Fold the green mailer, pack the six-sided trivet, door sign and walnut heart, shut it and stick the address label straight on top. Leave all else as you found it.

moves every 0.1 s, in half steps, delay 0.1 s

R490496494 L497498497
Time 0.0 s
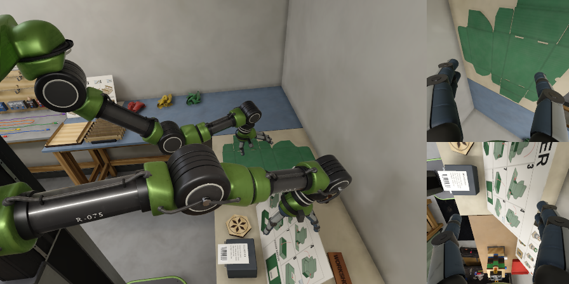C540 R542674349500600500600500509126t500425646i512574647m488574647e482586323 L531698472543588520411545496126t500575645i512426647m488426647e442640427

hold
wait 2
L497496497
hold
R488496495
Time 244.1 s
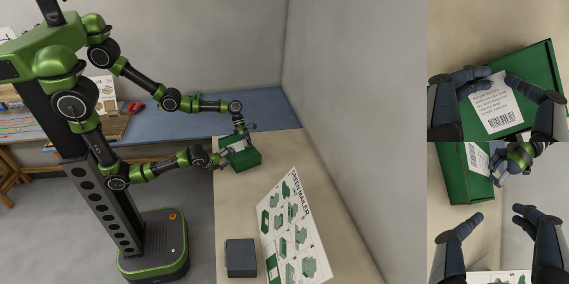C540 R500710468574533559532406513050t500466645i512533647m488533646e379684424 L527731513531595498494500400019t500519628i512482631m488483628e426658532

hold
hold
hold
L484508497
L470508489
L455508484
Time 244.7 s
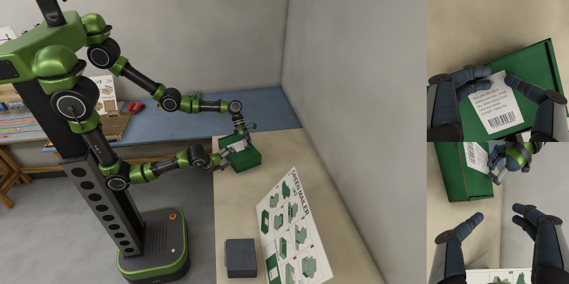C540 R501709467574533559532406513050t500466645i512533647m488533646e380684424 L527731513531595498494500400019t500519628i512482631m488483628e426659532

L449508482
L449508482t500501501i500499500m500499503
L449508482
L451508481m500498504
L451510481
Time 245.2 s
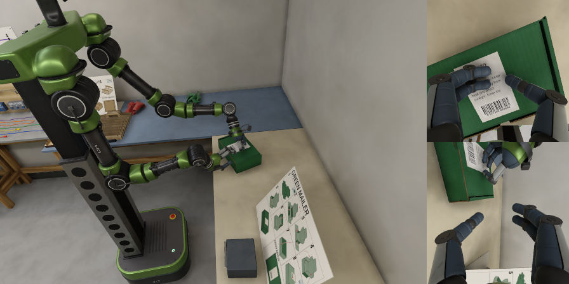C540 R501709467574533559532406513050t500466645i512533647m488533646e380684424 L518731509531595499494500400021t500520629i512481631m488482628e416667531

L451510481
L449510482m500497504
L448510481
L451510481499498502500m500497505
L464510487
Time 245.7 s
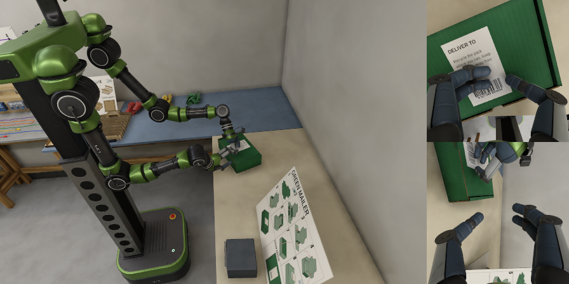C540 R501709467574533559532406513050t500466645i512533647m488533646e380684424 L509731505531595499494500400022t500520630i512481631m488482629e407673530

L477510493m500496505
hold
hold
hold
R497498500 L492494501m500496505
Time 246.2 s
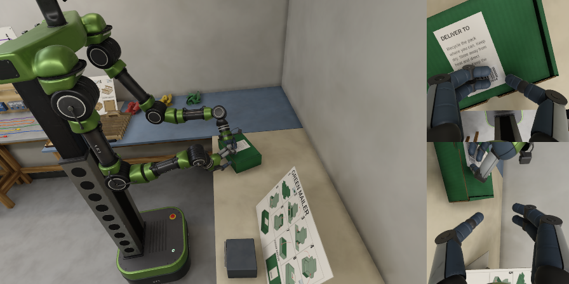C540 R501709467574533559532406513050t500466645i512533647m488533646e380684424 L506731503531595499495500400022t500520630i512481631m488482630e403674529

L492474503t500504500i500496500m500491505
L492444512500498500500t500512500i500488500m500481503
L493422529498494499500t500513501i500487501m500481501
L485424556500490497500t500510501m500491498
L478442582500484497500m500499498
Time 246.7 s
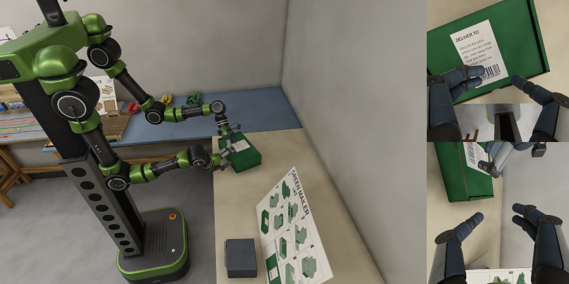C540 R501709467574533559532406513050t500466645i512533647m488533646e380684424 L505723506531595499496500400046t500531630i512471631m488465634e402675530

L473460601500480497500m500503498
L472468608500478497500
L470470610501478498500
L469470608501478498500
L469472608501478498500
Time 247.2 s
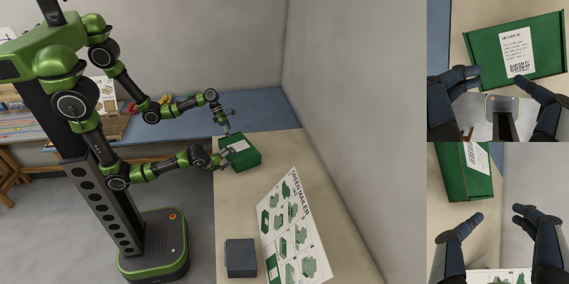C540 R500709467574533559532406513050t500466645i512533647m488533646e380684424 L499714527533594503510500401050t500534631i512468632m488466632e395678535

L471474602501478498500
L478480574501484498500
hold
L494496513
hold
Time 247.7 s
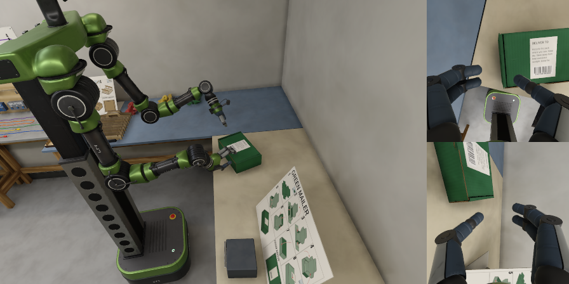C540 R500709467574533559532406513050t500466645i512533647m488533646e380684424 L495710543533594507522500402050t500534631i512468632m488466632e390680539

hold
hold
hold
hold
hold
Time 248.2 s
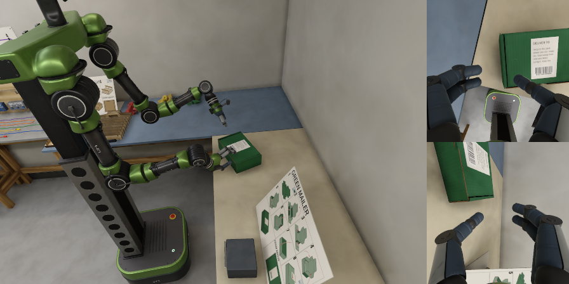C540 R501709467574533559532406513050t500466645i512533647m488533646e380684424 L495710543533594508522500402050t500534631i512468632m488466632e390680539

hold
hold
hold
hold
hold
